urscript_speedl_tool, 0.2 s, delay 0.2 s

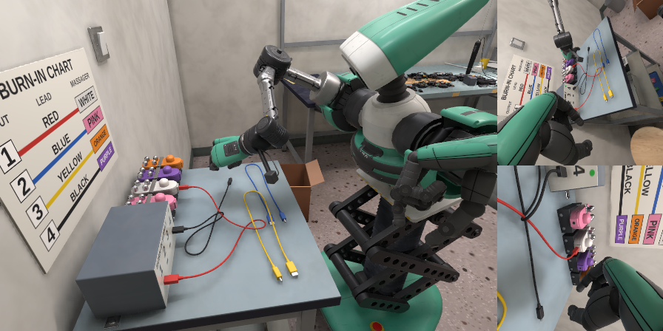R -91 396 692, -19 70 69, -97 -2 -25, 13, tips 15 27 124, 15 66 125, 6 43 74, -10 40 66, -21 39 60. L 200 246 261, -35 91 -22, 56 1 -83, 14, tips 15 -27 124, 15 -68 126, 6 -44 74, -10 -41 66, -22 -39 60. Base. Camera 489, -2 49 87, 100 4 0

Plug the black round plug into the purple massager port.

speedl(in_tool([0.017, -0.011, 0.102, 0.42, -0.01, 0.39]), a=5) # right
rq_move(221) # right
set_thumb([0.000, 0.000, 0.000]) # right
set_index([0.000, 0.000, 0.000]) # right
set_middle([0.000, 0.000, 0.000]) # right
set_ring([0.000, 0.000, 0.000]) # right
set_little([0.000, 0.000, 0.000]) # right
speedl(in_tool([0.000, 0.000, 0.000, 0.00, 0.00, 0.00]), a=5) # left
rq_move(218) # left
set_thumb([0.000, 0.000, 0.000]) # left
set_index([0.000, 0.000, 0.000]) # left
set_middle([0.000, 0.000, 0.000]) # left
set_ring([0.000, 0.000, 0.000]) # left
set_little([0.000, 0.000, 0.000]) # left
set_base([0.000, 0.000, 0.00])
